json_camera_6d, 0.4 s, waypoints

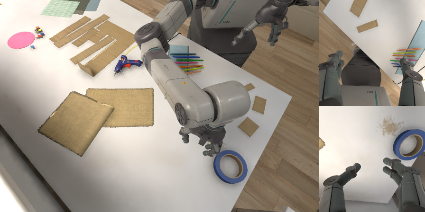R 119 123 540, -5 56 83, 90 39 -20, 52, tips 0 -35 146, 12 34 146, -12 34 147. L 363 -249 653, -3 48 88, -100 6 -6, 126, tips 0 75 145, 12 -74 147, -12 -74 147. Camera 645, 3 -48 -87
{"right": {"position": [0.119, 0.123, 0.540], "rotation": [0.431, -0.734, 0.525, 0.901, 0.385, -0.201], "gripper": 0.052, "thumb": [0.000, -0.035, 0.146], "index": [0.012, 0.034, 0.146], "middle": [-0.012, 0.034, 0.147]}, "left": {"position": [0.363, -0.249, 0.653], "rotation": [0.086, 0.874, -0.479, -0.996, 0.062, -0.064], "gripper": 0.126, "thumb": [0.000, 0.075, 0.145], "index": [0.012, -0.074, 0.147], "middle": [-0.012, -0.074, 0.147]}}

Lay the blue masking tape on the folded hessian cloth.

{"right": {"position": [0.214, 0.167, 0.555], "rotation": [0.429, -0.738, 0.520, 0.901, 0.390, -0.189], "gripper": 0.052, "thumb": [0.000, -0.035, 0.146], "index": [0.012, 0.034, 0.146], "middle": [-0.012, 0.034, 0.147]}, "left": {"position": [0.363, -0.249, 0.653], "rotation": [0.085, 0.874, -0.479, -0.996, 0.061, -0.064], "gripper": 0.126, "thumb": [0.000, 0.075, 0.145], "index": [0.012, -0.074, 0.147], "middle": [-0.012, -0.074, 0.147]}}
